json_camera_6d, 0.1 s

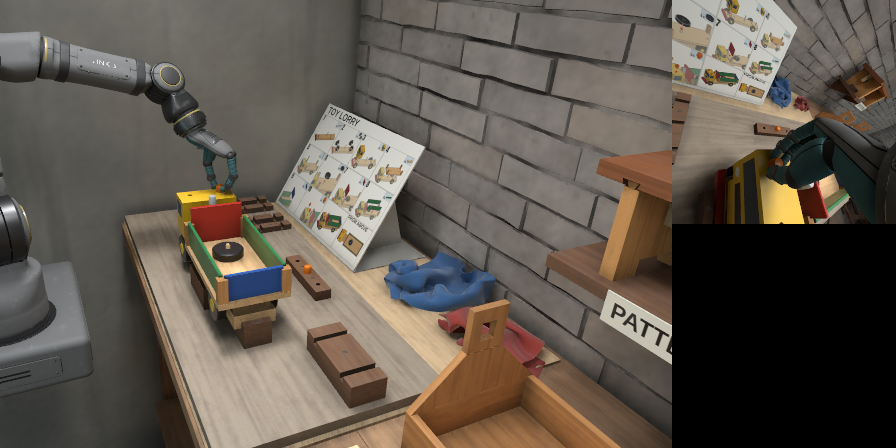R -229 -78 1101, -6 91 40, 95 17 -26, 9, tips 13 27 105, 21 48 105, 5 49 105. Camera 576, 6 -91 -41
{"arm": {"position": [-0.229, -0.078, 1.101], "rotation": [0.309, -0.369, 0.877, 0.950, 0.174, -0.261], "gripper": 0.009, "thumb": [0.013, 0.027, 0.105], "index": [0.021, 0.048, 0.105], "middle": [0.005, 0.049, 0.105]}}

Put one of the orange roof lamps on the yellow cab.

{"arm": {"position": [-0.230, -0.077, 1.101], "rotation": [0.309, -0.367, 0.878, 0.949, 0.175, -0.261], "gripper": 0.009, "thumb": [0.013, 0.027, 0.105], "index": [0.021, 0.049, 0.106], "middle": [0.005, 0.050, 0.106]}}
